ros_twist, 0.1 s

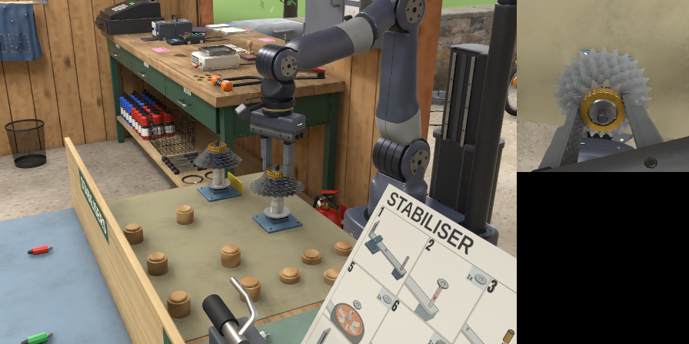R 439 46 1010, 0 0 -100, 40 -91 0, 44. Base. Camera 987 1044 1457, -42 -83 -37, -89 45 -1

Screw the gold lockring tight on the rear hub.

twist: {linear: {x: 0.000, y: 0.001, z: 0.000}, angular: {x: -0.08, y: 0.02, z: -0.66}}
gripper: {position: 0.033}
cmd_vel: {linear: {x: 0.000, y: 0.000}, angular: {z: 0.00}}
